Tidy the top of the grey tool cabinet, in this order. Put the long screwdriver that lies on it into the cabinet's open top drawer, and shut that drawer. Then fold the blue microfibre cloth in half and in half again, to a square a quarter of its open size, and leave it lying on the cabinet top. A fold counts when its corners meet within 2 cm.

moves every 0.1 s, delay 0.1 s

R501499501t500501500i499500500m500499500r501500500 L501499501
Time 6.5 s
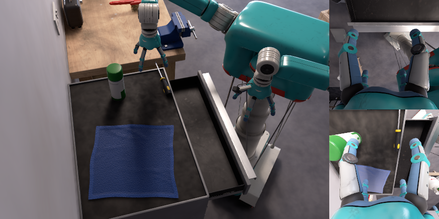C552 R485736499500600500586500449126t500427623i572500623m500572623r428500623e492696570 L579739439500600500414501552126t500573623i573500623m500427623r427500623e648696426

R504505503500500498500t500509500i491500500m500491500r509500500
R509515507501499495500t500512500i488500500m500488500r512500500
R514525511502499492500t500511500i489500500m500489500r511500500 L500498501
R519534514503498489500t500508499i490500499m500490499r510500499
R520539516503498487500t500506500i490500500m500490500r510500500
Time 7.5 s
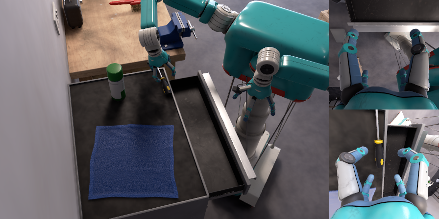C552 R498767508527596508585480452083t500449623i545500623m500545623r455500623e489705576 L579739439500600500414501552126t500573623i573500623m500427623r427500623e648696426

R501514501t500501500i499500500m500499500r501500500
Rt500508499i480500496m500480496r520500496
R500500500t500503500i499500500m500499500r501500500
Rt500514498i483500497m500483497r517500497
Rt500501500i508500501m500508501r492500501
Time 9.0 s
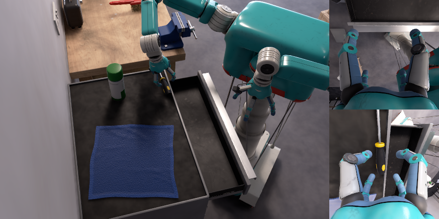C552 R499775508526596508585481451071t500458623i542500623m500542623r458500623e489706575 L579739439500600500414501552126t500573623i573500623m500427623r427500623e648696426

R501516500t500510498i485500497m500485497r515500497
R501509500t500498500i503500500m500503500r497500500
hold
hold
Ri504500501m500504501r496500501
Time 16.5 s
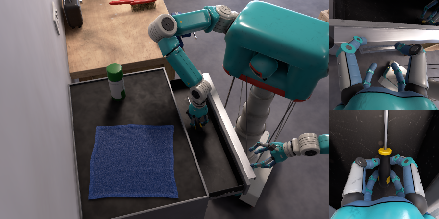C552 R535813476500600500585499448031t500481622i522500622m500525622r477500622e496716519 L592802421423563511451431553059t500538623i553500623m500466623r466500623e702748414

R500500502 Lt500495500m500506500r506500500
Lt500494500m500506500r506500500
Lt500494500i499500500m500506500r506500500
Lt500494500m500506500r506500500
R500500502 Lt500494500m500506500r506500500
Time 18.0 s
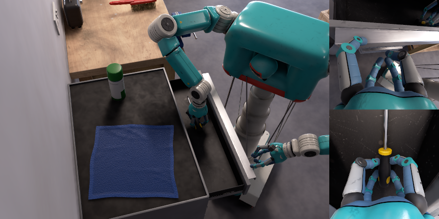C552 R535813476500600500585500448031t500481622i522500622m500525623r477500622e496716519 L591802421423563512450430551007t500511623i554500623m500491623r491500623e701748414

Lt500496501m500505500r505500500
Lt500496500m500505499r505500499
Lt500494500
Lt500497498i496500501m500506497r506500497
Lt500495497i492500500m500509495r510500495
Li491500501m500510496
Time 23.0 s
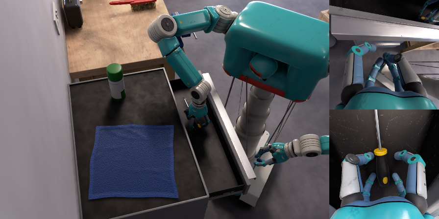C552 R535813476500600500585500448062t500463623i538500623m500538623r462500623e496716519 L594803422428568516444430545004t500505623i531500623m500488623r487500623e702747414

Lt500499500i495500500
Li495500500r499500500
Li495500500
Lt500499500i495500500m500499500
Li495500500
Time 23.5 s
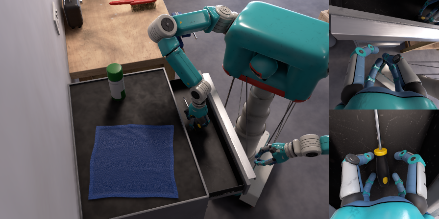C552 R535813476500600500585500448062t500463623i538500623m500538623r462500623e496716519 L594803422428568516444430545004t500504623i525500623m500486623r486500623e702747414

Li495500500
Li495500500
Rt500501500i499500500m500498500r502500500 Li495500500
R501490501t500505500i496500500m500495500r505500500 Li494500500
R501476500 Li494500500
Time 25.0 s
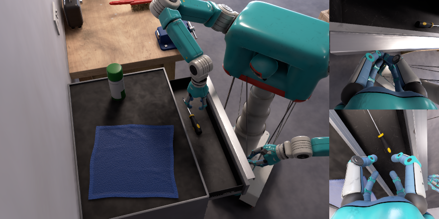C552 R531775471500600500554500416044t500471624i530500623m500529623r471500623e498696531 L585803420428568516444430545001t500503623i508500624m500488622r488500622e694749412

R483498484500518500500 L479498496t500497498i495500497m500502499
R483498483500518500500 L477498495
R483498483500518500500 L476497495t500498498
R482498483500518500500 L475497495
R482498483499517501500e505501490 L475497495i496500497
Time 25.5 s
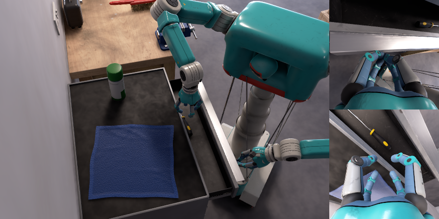C552 R522774462500600501522501402044t500471624i529500623m500529623r471500623e499697528 L574803417428568516444431545000t500503623i508500623m500490621r489500622e683751411

R483498484499517501500e505501490 L476497495
R484497484500518500500e504504489 L476497495
R483498484500518500500e504505488 L475497495t500498498i496500498
R483498483499518500500e505505488 L475497495i497500498
R483498483499518500500e505506488 L476497496
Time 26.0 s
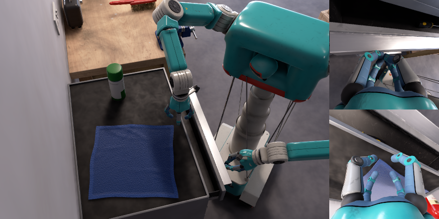C552 R512773452500600501488500401044t500471624i529500623m500529623r471500623e501699522 L561803414428568516444430545000t500503622i509500623m500491621r489500622e671753412

R483498484500518500500e506507486 L476498496
R483497484500517500500 L476498496t500498499
R483497483500517500500 L477497496
R483498484500518500500 L480497496t500499499
R484498485499517500500 L487498498i497500499
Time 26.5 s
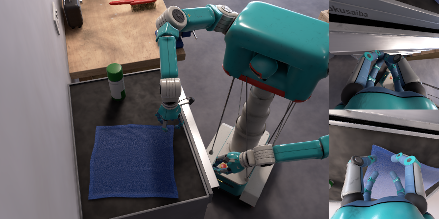C552 R502773443500600501456501410044t500471624i529500623m500529623r471500623e505703514 L549803411428568516444430545000t500503622i509500623m500491621r489500622e658755414

R486497486499515501500 L494498500
R490498490500512501500 Li497500498
R494498494500507500500 Lt500503501i504500501m500497502r499500501
R497498497500504500500 Lt500502501i500500501m500501502r503500501
hold
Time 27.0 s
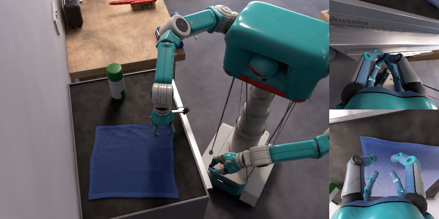C552 R496773436500600500437500422044t500471624i529500623m500529623r471500623e508708508 L546802410428568516444430545001t500504622i511500623m500490622r489500623e654755416

Li497500500m500503501r505500500
Li495500499m500505500r506500499
Li495500499m500505500r507500499
Lt500503500i495500499m500506500r507500499
Lt500500498i495500497m500505497r507500496
L498498500t500498498i494500496m500506496r508500495
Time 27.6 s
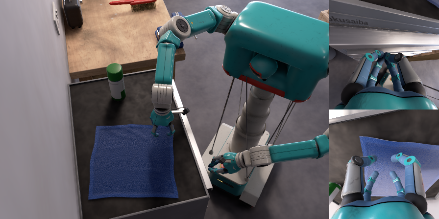C552 R496773436500600501436500423044t500471624i529500623m500529623r471500623e508709507 L546803410428568516444430545000t500506623i510500625m500493624r491500625e655755416

L496498500t500497498i494500496r508500495
L495498500
L495499499
L495498499
L494498500t500503501i501500500m500501500r503500499
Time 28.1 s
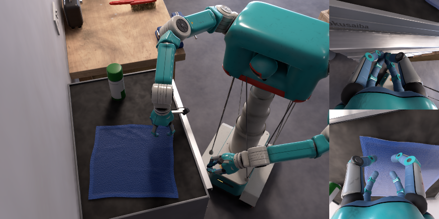C552 R496772436500600501436500423044t500471624i529500623m500529623r471500623e508709507 L544803410428568516444430545000t500506622i508500624m500494623r492500624e652755416

L495498499t500500501i496500500m500503500r505500499
R500499501 L494498500i498500501
L492498500t500499500i498500501
L490499501t500498500
L499499500500500500500t500500499i498500499m500508496r508500496
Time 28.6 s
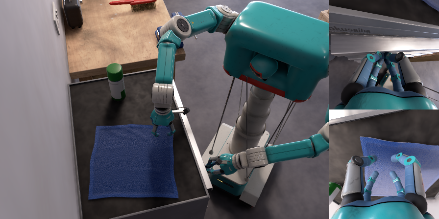C552 R497772436500600500436500423044t500471624i529500623m500529623r471500623e508709507 L543802409428568515444431545002t500507623i505500623m500492625r492500625e650755417

L499499502t500485488i477500481m500530477r530500477
Lt500472474i462500457m500543453r543500453
Lt500467467i459500444m500545439r545500439
Lr544500440
Lt500469470m500544441r543500441
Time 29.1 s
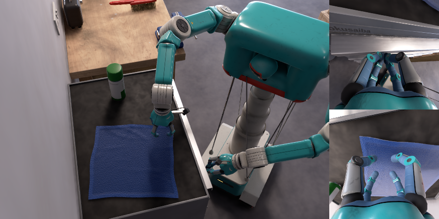C552 R496773436500600501436500423044t500471624i529500623m500529623r471500623e508709507 L543803409428568515444431545000t500505620i504500622m500494624r496500623e650755417

Li459500446
R499499500500503500500 L507498503t500476479i464500458m500539454r538500454
R498501499500507500500 L519498505t500500496i486500486m500518482r517500482
R498503498500512500500 L535499505t500530503i519500501m500486498r485500498
R497503496500516500500 L546498506500500501500t500548503i550500502m500452500r451500500
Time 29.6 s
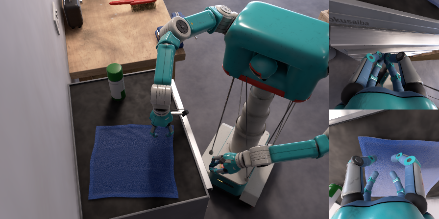C552 R495773436500600501431501428044t500471624i529500623m500529623r471500623e508709507 L548802410428568515444431545000t500507619i505500621m500494623r495500622e654755416

R496503496499518500500 L551495504t500544503
R495504496499519500500 L551490499i537500501
R495504496500519500500 L549484495t500509499m500483498
R496504496500518500500 L548481491t500502500r494500499
R496504496499518500500 L546479489i501500499
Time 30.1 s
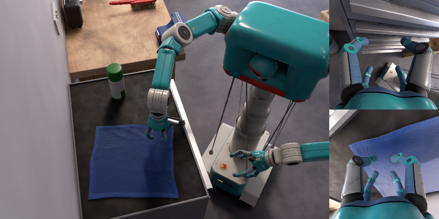C552 R493776433500600501410500456044t500471624i529500623m500529623r471500623e510714503 L575798410428567515444430545092t500553623i552500624m500448624r448500623e682751411

R496504496500519500500 L544479489t500499500
R496504496500519500500 L536482491m500501500
R496504497500518501500e507505494 L526488493m500501500
R496504498499517501500 L514492497r501500500
R497503498499516500500 L505496500
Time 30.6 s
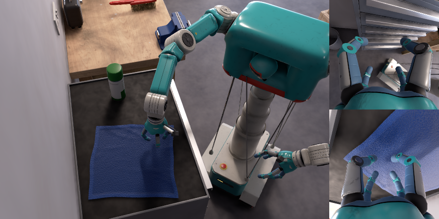C552 R490779430500600500400500493044t500471624i529500623m500529623r471500623e513718499 L595789404428568515444430545091t500552623i552500623m500448623r448500623e702744413

R497508498500511500500 L501498500
R498515498
R499513499
R500505500
hold
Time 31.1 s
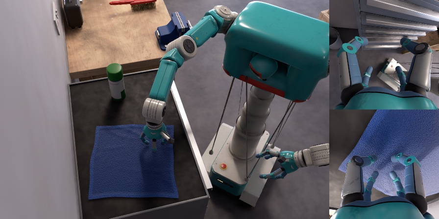C552 R489785429500600500400500503044t500471624i529500623m500529623r471500623e515723497 L595789404428568516444430545091t500552623i552500623m500448623r448500623e703744414

hold
hold
R500500501
R500502501
R500504501
R501504501
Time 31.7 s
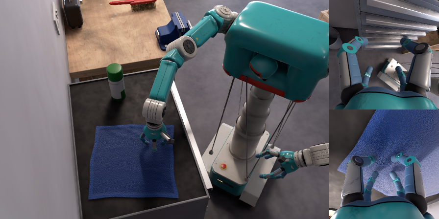C552 R489786429500600500400500502044t500471624i529500623m500529623r471500623e515724497 L595789404428568515444430545091t500552623i552500623m500448623r448500623e703744413

R501504501
R500504501
R501498501
Rm500501500r499500500
hold
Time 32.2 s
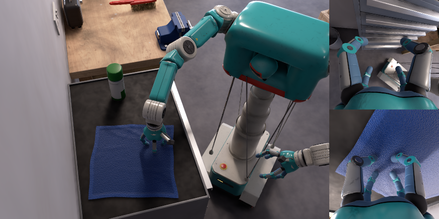C552 R489787429500600500400500502044t500471623i529500623m500529623r471500623e514724497 L595789404428568515444430545091t500552623i552500623m500448623r448500623e703744413

R500499501
hold
Rt500499499
R501499503500499500500
R504499512500497500500
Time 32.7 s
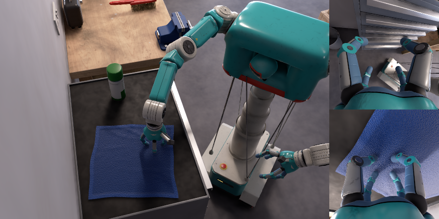C552 R489787429500600500400500502045t500471623i529500623m500529623r471500623e514725497 L595789404428568515444430545091t500552623i552500623m500448623r448500623e703744413

R507499520500495500500
R508499524500494500500
R509499524500494499500i497500499m500498499r502500499
R509499523500494499500t500505499i491500498m500491498r508500498
R508499523500494500500t500509497i485500495m500486495r514500495
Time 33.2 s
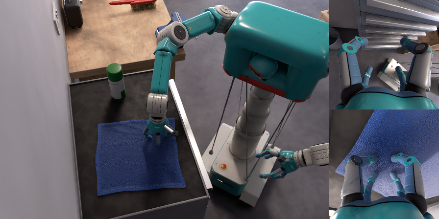C552 R492787439500600500400500493045t500471622i529500623m500529623r471500623e505714508 L595789404428568516444430545091t500552623i552500623m500448623r448500623e703744413

R508500524500494500500t500510497i485500495m500485495r514500495
R509499523500494500500i491500497m500491497r509500497
R508499520500495500500t500494503i510500504m500510504r490500504
R506499517500496500500t500491504i515500505m500514505r486500505
Rt500491503
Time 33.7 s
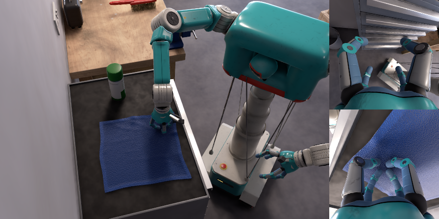C552 R497788451500600500402500483023t500480620i516500619m500516619r484500619e499707519 L595789404428568516444430545091t500552623i552500623m500448623r448500623e703744413

R501499504t500494502i509500502m500508502r492500502
Rt500495501i506500501m500506501r494500501
Rt500495501i505500501m500505501r495500501
R501500503t500495501m500505501r495500502
R504500510501498500500i504500501
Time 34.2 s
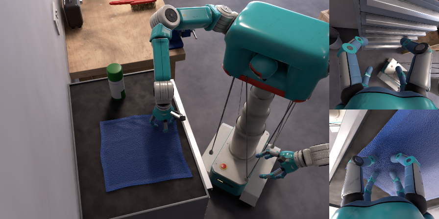C552 R498787453500600499402500481043t500472623i529500623m500528623r472500623e498706521 L595789404428568515444430545091t500552623i552500623m500448623r448500623e703744413

R506500516501497500500r496500501
R506500519500497500500r495500501
R505500516500498500500i503500500
R503500509
hold
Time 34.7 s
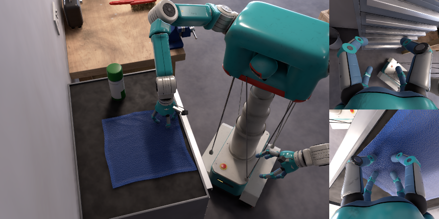C552 R500787460500600500403500477047t500470623i530500623m500530623r471500623e496704526 L595789404428568515444430545091t500552623i552500623m500448623r448500623e703744413

Rm500501500
Rt500499500
R500495501i501500500
R499484501i500500501
R497475501499501500500t500501500i499500500m500500501r498500500
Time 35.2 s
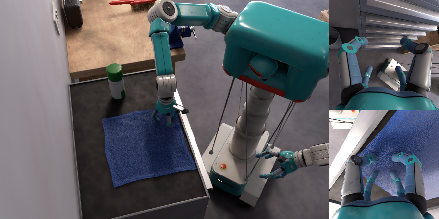C552 R500786461500600501403500477048t500469623i532500623m500531623r468500624e496703527 L595789404428568516444430545091t500552623i552500623m500448623r448500623e703744413

R491476501498506501500i498500500m500499500r502500499
R483483501497511501500t500502500m500498500r503500499
R477490501496515502500i498500500
R475494501495517503500r502500500
R474494501495518503500e499497506
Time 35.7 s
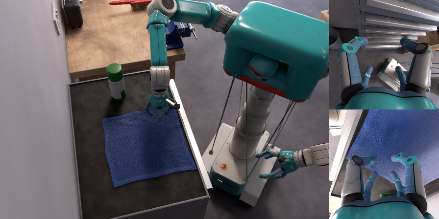C552 R492777461497600495400497495046t500471623i530500623m500530623r470500623e496700532 L595789404428568515444430545091t500552623i552500623m500448623r448500623e703744413

R474494501495518502500e499497505
R474495501495518502500
R473496501495518502500
R473495501495518503500
R474495501495518503500
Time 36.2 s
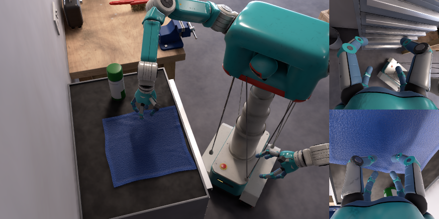C552 R477775461490599488405494530045t500471623i529500623m500529623r471500623e495700535 L595789404428568515444430545091t500552623i552500623m500448623r448500623e703744414

R474495501495517503500
R474495501495517503500
R473495501495518502500e496508502
R474495501495518502500e497507501
R474495501495518503500
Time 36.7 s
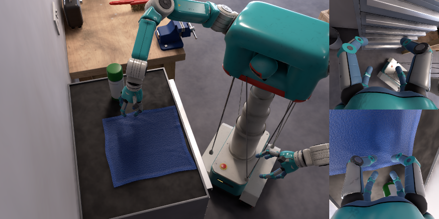C552 R461773460481597484421494560045t500471623i529500623m500529623r471500623e493702536 L595789404428568515444430545091t500552623i552500623m500448623r448500623e702744414

R474494500495517503500
R474495501495517503500
R474495501495517503500
R477495500495516502500
R481496500496514502500
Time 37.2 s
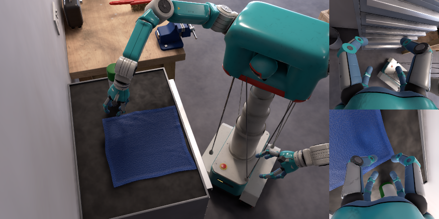C552 R447771460471594483445497583045t500471623i529500623m500529623r471500623e493704534 L595789404428568515444430545091t500552623i552500623m500448623r448500623e703744413

R486496501497510502500
R491497501498506501500e498506499
hold
hold
hold
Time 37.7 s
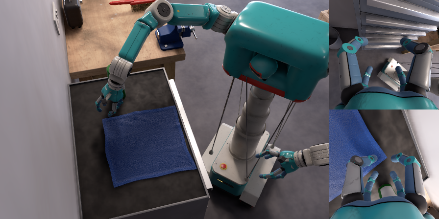C552 R441770460467593484457500590045t500471623i529500623m500529623r471500623e492707532 L595789404428568515444430545091t500552623i552500623m500448623r448500623e703744413

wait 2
Rt500504500i499500500m500497500r503500500
Rt500506500m500494500r505500501
Rr511500497
Rr511500496
Rr511500496
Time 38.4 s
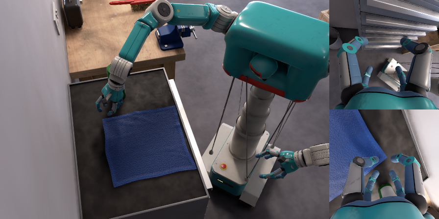C552 R441770460467593484456500590036t500476623i528500623m500525623r475500623e493707532 L595789404428568515444430545091t500552623i552500623m500448623r448500623e703744413

Rr511500495
Rr510500495
Rr510500495
Rr510500494
Rr509500494
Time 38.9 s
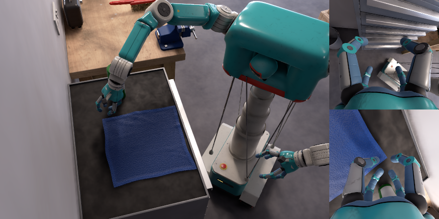C552 R441770460467593484456500590033t500477623i528500623m500523623r490500616e493707532 L595789404428568515444430545091t500552623i552500623m500448623r448500623e703744413

Rr509500493
Rr509500493
R500500501r508500493
R498509500r508500492
R496518499500501500500r507500492
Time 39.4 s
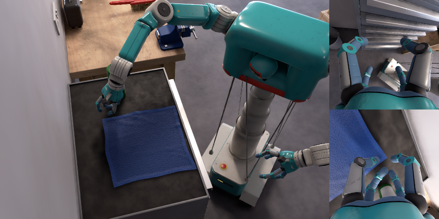C552 R441771460467593484456500590033t500477623i528500623m500523623r503500607e492707532 L595789404428568515444430545091t500552623i552500623m500448623r448500623e703744413

R494524498r507500492
R494525498500501501500r506500492
R497522499r506500491
R499516500r506500491
R500508501r505500491
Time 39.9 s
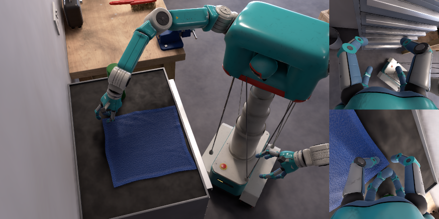C552 R438783459466593485458500591033t500477623i528500623m500523623r513500596e491714528 L595789404428568515444430545091t500552623i552500623m500448623r448500623e703744413

Rr504500492
Rr502500493
Rr501500495
R500499501r500500496
Rr500500496
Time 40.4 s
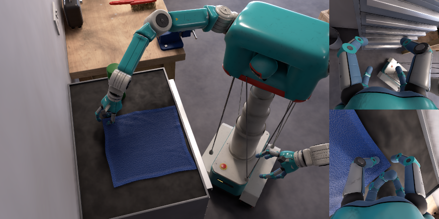C552 R438786459466593484458500591033t500477623i528500623m500523623r518500584e491716528 L595789404428568515444430545091t500552623i552500623m500448623r448500623e703744413

R501500501r500500496
R501502501
R500504501r500500498
R500504501
R501503501
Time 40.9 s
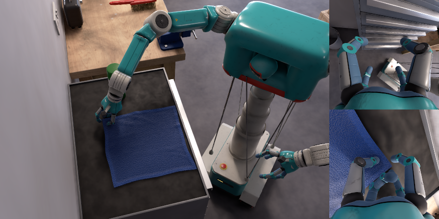C552 R438787459466593484458500591033t500477623i528500623m500523623r518500580e491716528 L595789404428568515444430545091t500552623i552500623m500448623r448500623e703744413

R501504501
R500506501
R500498501
hold
R500499501
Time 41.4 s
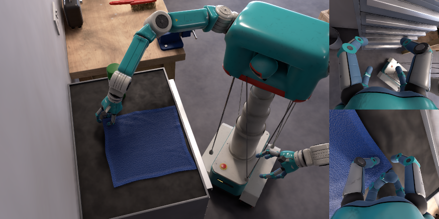C552 R438787459466593484458500591033t500478623i528500623m500523623r518500580e491717528 L595789404428568515444430545091t500552623i552500623m500448623r448500623e703744414

hold
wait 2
Rt500507502m500495501
Rt500510499m500491498
Rt500511498
Rt500514495m500490496
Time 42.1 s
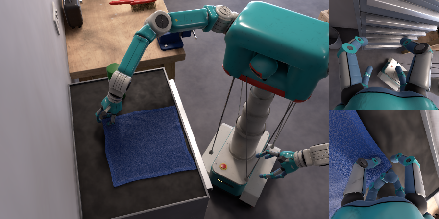C552 R438787459466593484458500591025t500482624i528500623m500520624r518500580e491717528 L595789404428568515444430545091t500552623i552500623m500448623r448500623e703744413

Rt500513495m500491497
Rt500513495m500492497
Rt500511495m500492497
Rm500491497
hold
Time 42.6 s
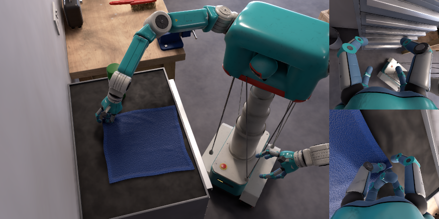C552 R438788459466593485458500591002t500497620i528500623m500513621r518500580e491717528 L595789404428568515444430545091t500552623i552500623m500448623r448500623e703744413

Rm500491496
Rm500490495
hold
R502497500
R509491497500499499500
R518484492501499498500
R525479488501499497500
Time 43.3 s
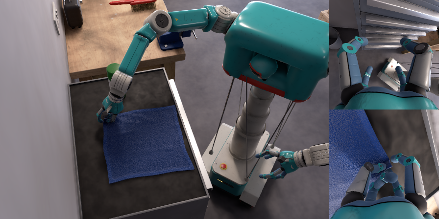C552 R441786458467593484457500590002t500497620i528500623m500512622r518500580e491716528 L595789404428568515444430545091t500552623i552500623m500448623r448500623e703744413

R530479486501499497500
R532482485501500497500
R533484485501500497500e510487490
R535486487501499497500e510486492
R537488490502499497500
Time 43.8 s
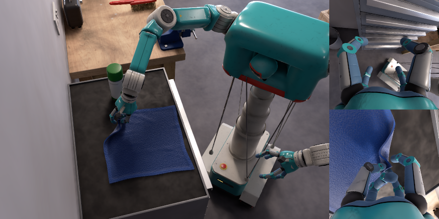C552 R457776450472595486456500590002t500497620i528500623m500512622r518500580e495709524 L595789404428568515444430545091t500552623i552500623m500448623r448500623e703744413

R538491495502499497500
R539493499501499497500
R539495505501499497500
R538497510501499497500
R535499516501499497500e502485511
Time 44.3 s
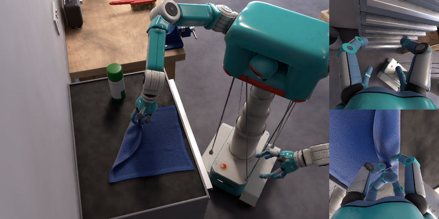C552 R479773449478597489454500589002t500497620i528500623m500512622r518500580e499702524 L595789404428568516444430545091t500552623i552500623m500448623r448500623e703744413

R533501521501500497500
R530503525501500497500
R527505528502499497500
R524508530502499497500
R521509529502499496500
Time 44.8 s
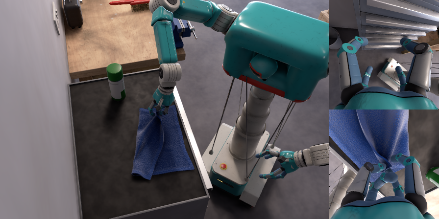C552 R495776461483598491453500588002t500497620i528500623m500512622r518500580e498695532 L595789404428568516444430545091t500552623i552500623m500448623r448500623e703744413

R516509525502499496500e496497514
R510508519502499497500
R505504510501499498500
hold
R500499501
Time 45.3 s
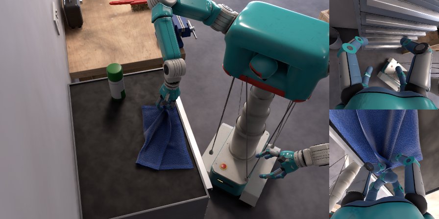C552 R501780471488599493452500588002t500497620i528500623m500512622r518500580e496694539 L595789404428568515444430545091t500552623i552500623m500448623r448500623e703744413

hold
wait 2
R499502505e501497502
R499505510e502495504
R499505513e502494505
R498506513e502494505
